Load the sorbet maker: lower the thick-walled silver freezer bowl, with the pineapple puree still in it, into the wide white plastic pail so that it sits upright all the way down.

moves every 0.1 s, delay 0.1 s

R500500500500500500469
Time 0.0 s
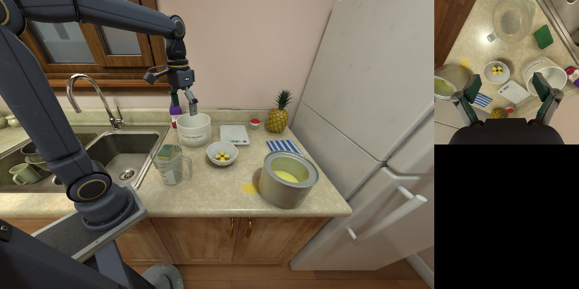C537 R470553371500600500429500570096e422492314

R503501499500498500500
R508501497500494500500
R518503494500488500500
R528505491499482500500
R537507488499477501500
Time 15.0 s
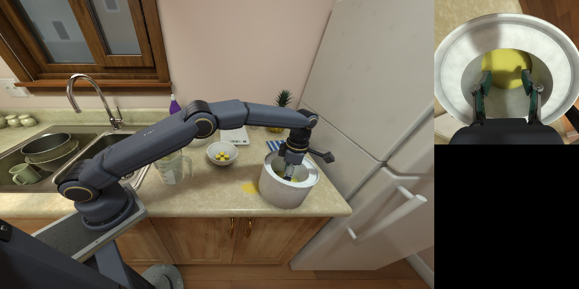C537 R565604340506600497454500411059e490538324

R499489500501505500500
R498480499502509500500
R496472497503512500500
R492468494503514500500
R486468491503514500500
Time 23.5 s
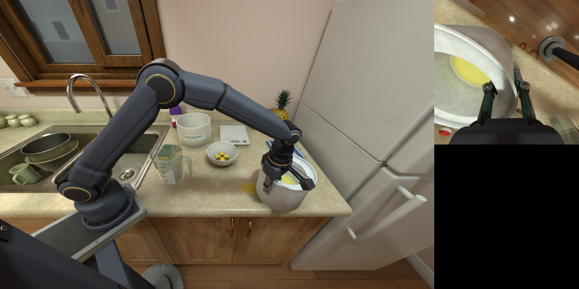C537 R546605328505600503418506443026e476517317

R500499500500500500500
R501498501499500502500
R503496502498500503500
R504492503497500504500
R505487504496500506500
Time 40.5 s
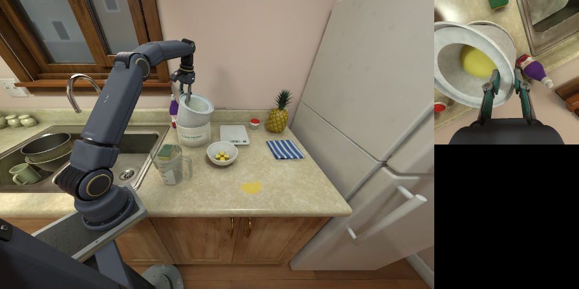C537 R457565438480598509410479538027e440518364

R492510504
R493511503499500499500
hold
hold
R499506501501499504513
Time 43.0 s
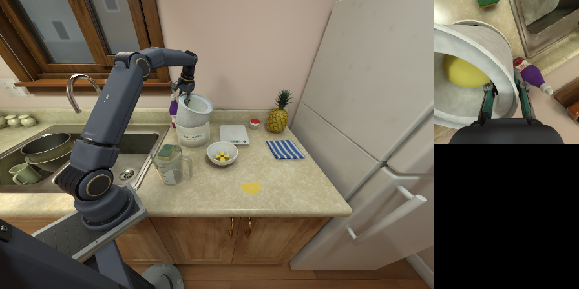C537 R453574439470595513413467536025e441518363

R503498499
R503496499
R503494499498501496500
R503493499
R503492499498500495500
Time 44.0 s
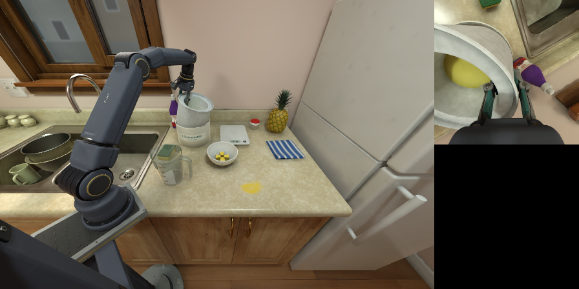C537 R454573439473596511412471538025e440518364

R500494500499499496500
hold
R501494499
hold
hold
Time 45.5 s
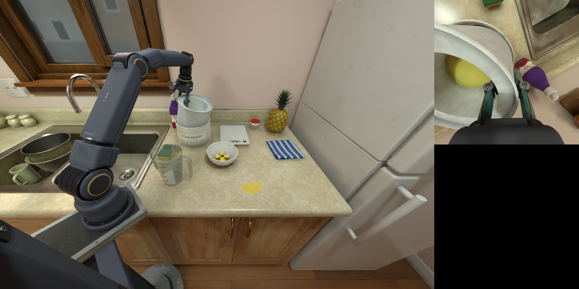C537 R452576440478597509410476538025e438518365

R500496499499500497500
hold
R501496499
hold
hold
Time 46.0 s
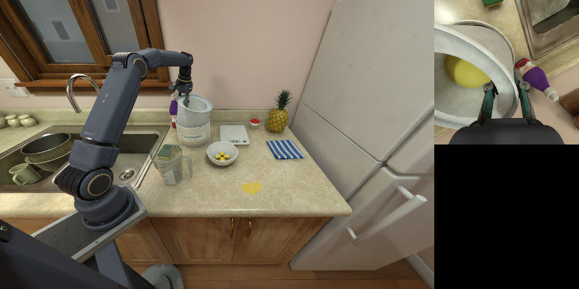C537 R452576440478597509411476538025e438518365

R500497499
R500498499499500497507
hold
hold
hold
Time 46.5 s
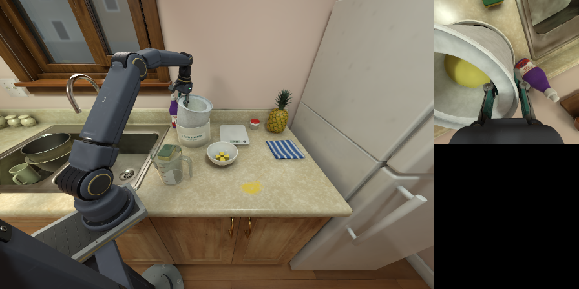C537 R452577440479597509410477538025e437518365

hold
hold
R500504500501500502500
R500498500
hold
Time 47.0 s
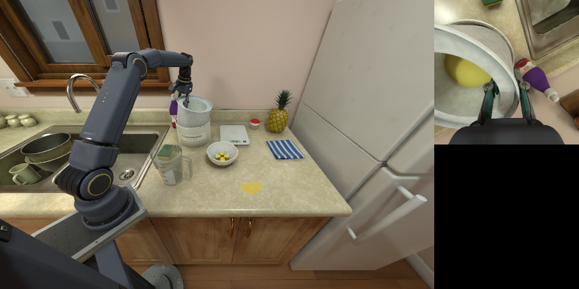C537 R452576440478597510411476537025e438518365

R500502499
R500498499
hold
hold
R500499500498500498500
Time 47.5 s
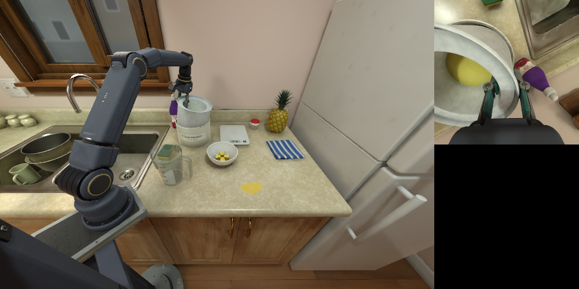C537 R452576440478597510410476538025e438518365

R500498500497500495500
R501498499497500493500
R501497499497501493500
R502495499498501494500
R502497499498500495500
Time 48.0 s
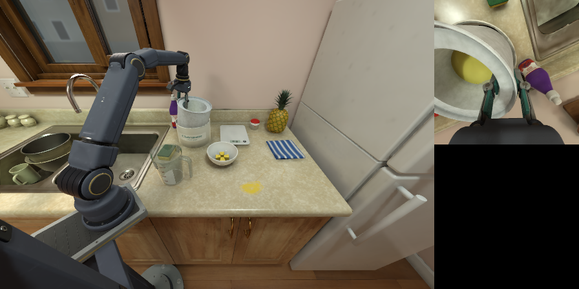C537 R452576440487599506409486538027e435518366

R502490499
R502487499499500498500
R502495499
R501492499500500499500
R501492499
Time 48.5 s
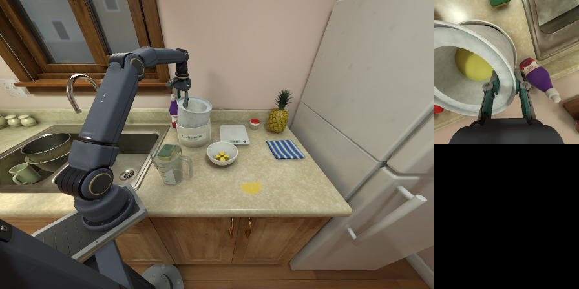C537 R453573440488599505409487539027e435518366

hold
hold
hold
R501496499
R501494499501500501500
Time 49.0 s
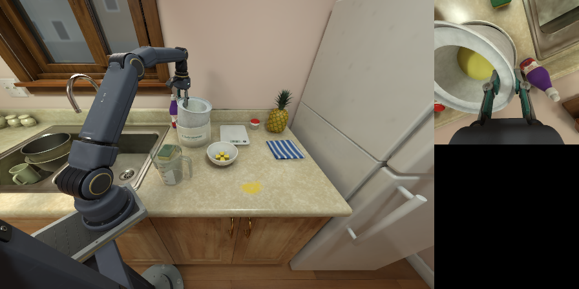C537 R453573439489599505409488539027e435518366

R501492499
R501491500501500502500
R500496500
R501492499
hold
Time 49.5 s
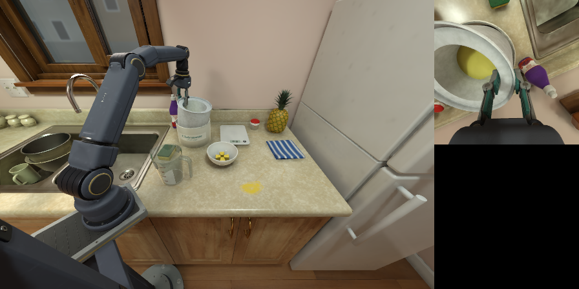C537 R454570439486599506409485538027e436518366

R500494500500500500490
R500496500500500500500
hold
hold
hold
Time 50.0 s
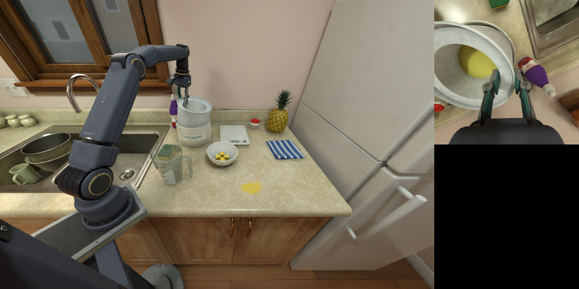C537 R453570439486599506409485538027e436519366

hold
R499499500500500499500
R497501501499500498500
R496504501499500497500
R495508502498500496500
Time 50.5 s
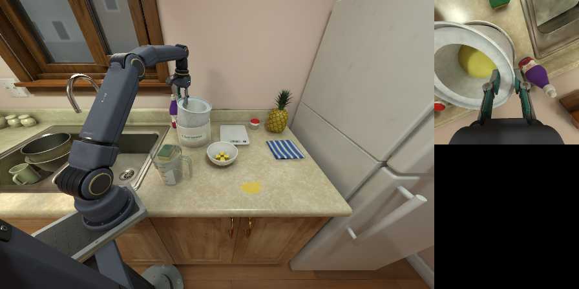C537 R452572440489599505409488539027e435518366

R495509501498500496500
R495511501498500496500
R496514501498500496500
R496515501498500496500
R497515501498500496500
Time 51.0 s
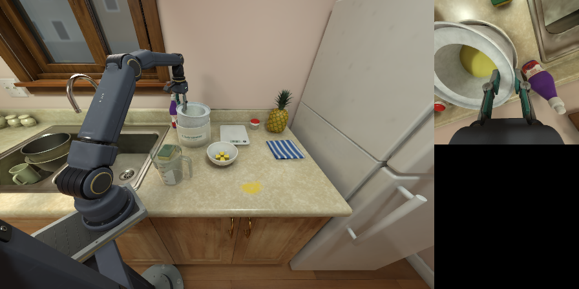C537 R450582441497600501408497539027e431520368

R497514501499500497500
R498513501499500498500
R498510500499500498500
R499507499
R500505500499500499500
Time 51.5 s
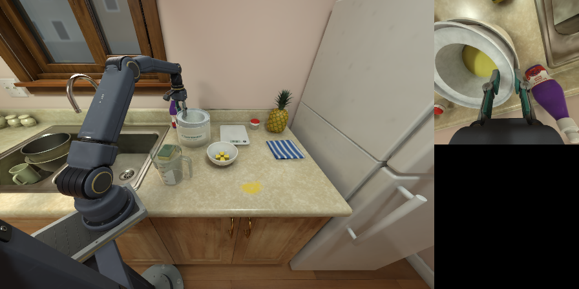C537 R449590441501600500408501539027e429521370

R500502500
R501500499
R502499499
R502499499
hold
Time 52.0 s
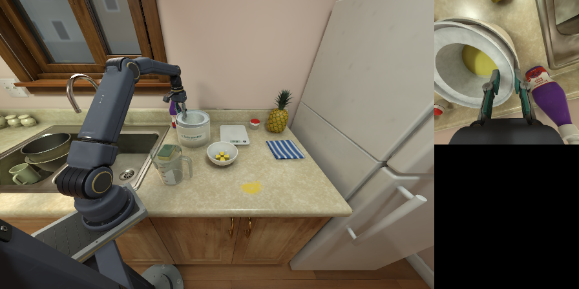C537 R449591441502600499408502539027e429522371

hold
R501500499
R500501499500499500507
hold
hold
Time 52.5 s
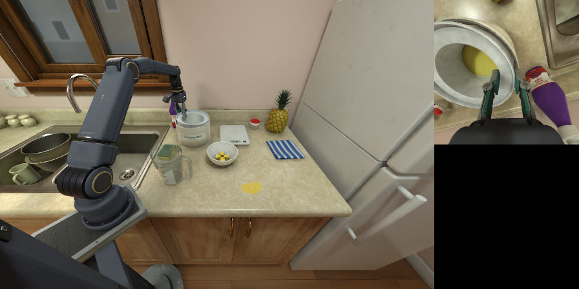C537 R448591441502600500408502539027e428522371

R501500500
R500500500
R498500501
R497500501500500500500
R496500502
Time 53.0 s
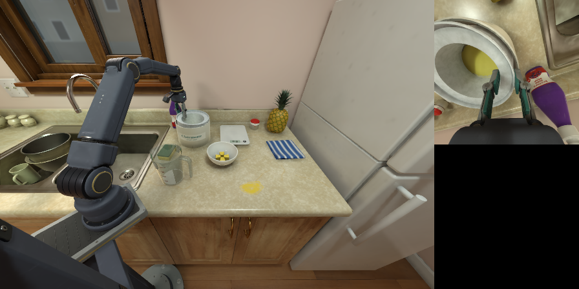C537 R448591442501600500408501539028e428522371

R497500501
hold
R496500501
hold
hold
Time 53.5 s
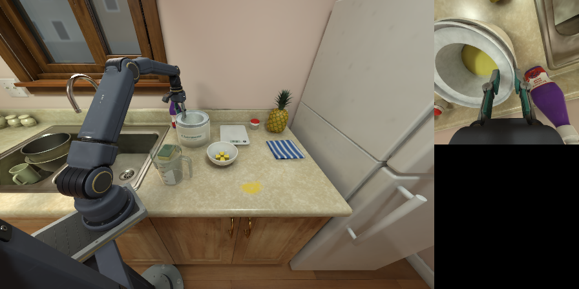C537 R447591442502600499408502539027e428522371

hold
R498504501500500500510
hold
R497504501500500500516
R497503501
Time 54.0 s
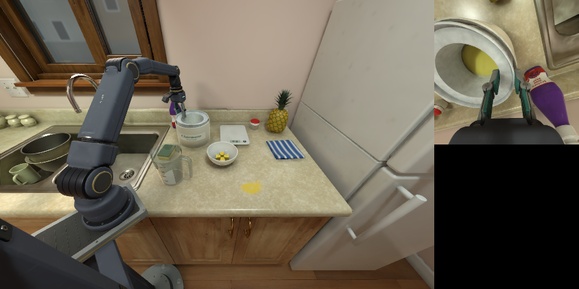C537 R447591442502600500408502539033e428522371

R499500500499500500529
R498495500
R499488499500500500534
R499477497
R499467494500500500533
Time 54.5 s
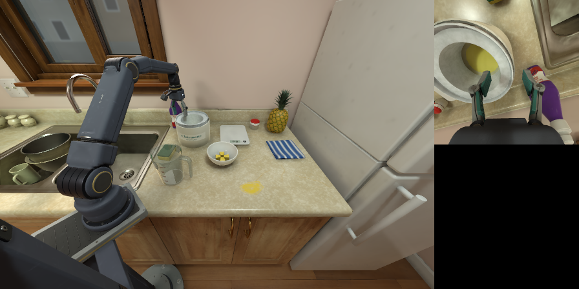C537 R446586442502600499408502539072e428521370

R497459487
R496457479
R495463475
R494471475
R495482481
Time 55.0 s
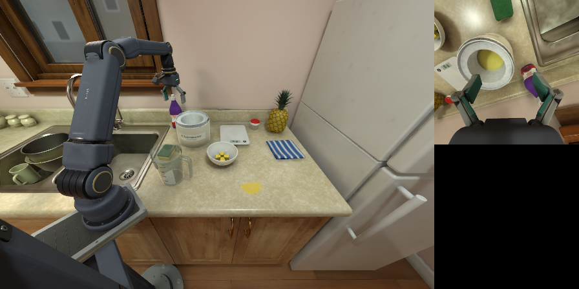C537 R444566431502600500408502539096e425509358

R497490488
R499496494
hold
hold
hold
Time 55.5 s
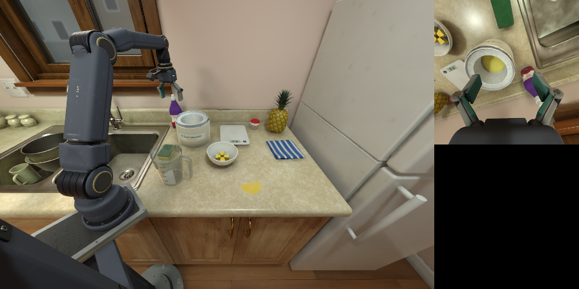C537 R443563428502600499408502539096e425507355

hold
hold
hold
hold
hold
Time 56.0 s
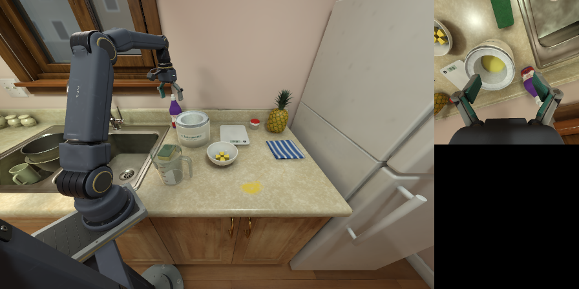C537 R443563428502600499408502539096e425507355

hold
hold
hold
hold
hold
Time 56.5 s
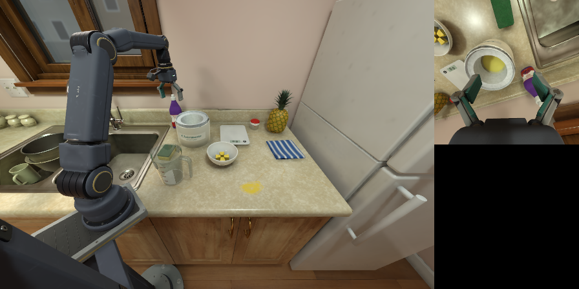C537 R443563428502600499408502539096e425507355

hold
hold
hold
hold
hold
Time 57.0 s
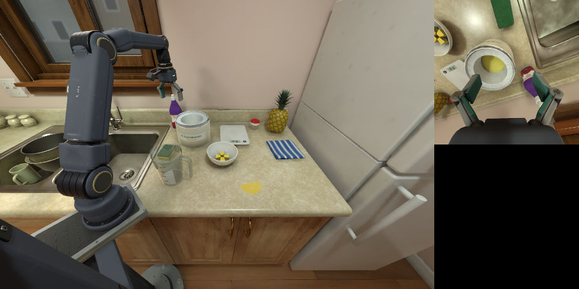C537 R443563428502600499408502539096e425507355

done
